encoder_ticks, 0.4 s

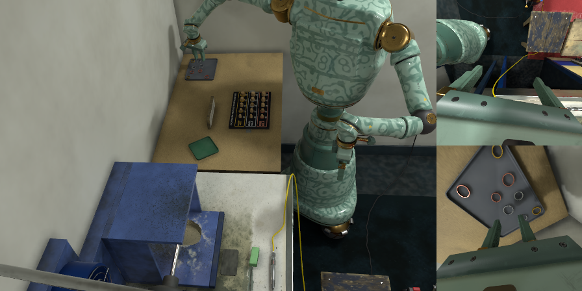R joints 61 97 -119 61 -71 56 -71, 91 -746 64, -15 -2 -99, 12 -99 0, 37. L joints 38 43 -40 109 106 -134 26, 414 263 139, 0 0 -100, 93 37 0, 110. Torso joints 431. Base. Camera 1426 641 1358, -49 -49 -72, -63 77 -10
2745,3151,700,2745,1237,2680,1240,37,2481,2539,1590,3293,3249,521,2339,110,431,0,0,2048

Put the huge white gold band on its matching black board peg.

2714,3075,619,2679,1398,2615,1191,37,2481,2539,1590,3294,3249,522,2339,110,431,0,0,2048
